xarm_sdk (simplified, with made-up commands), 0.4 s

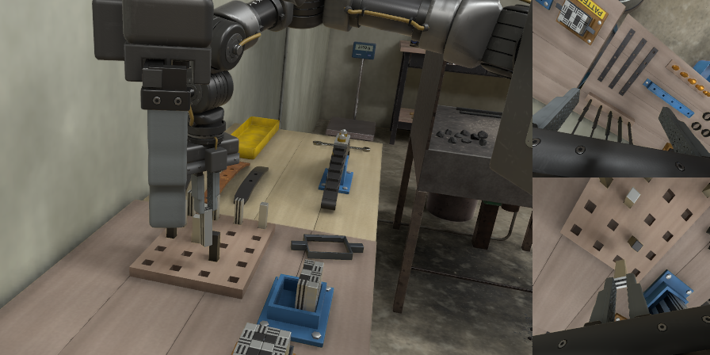R 557 -326 157, -4 0 -100, -88 -48 4, 16. L 613 156 406, 0 0 -100, 0 100 0, 110. Base. Camera 608 494 537, -17 -91 -36, -98 16 8
right.set_servo_cartesian([556.7, -326.0, 157.3, 177.7, 0.9, -61.5])
right.set_gripper_position(123)
left.set_servo_cartesian([613.3, 155.8, 406.1, 180.0, -0.1, 180.0])
left.set_gripper_position(850)
base.move(0.0, 0.0, 0.0)

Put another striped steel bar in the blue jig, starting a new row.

right.set_servo_cartesian([495.2, -262.0, 168.4, 175.0, 0.9, -88.8])
right.set_gripper_position(93)
left.set_servo_cartesian([613.3, 155.8, 406.3, 180.0, -0.1, 180.0])
base.move(0.1, 0.0, 0.0)
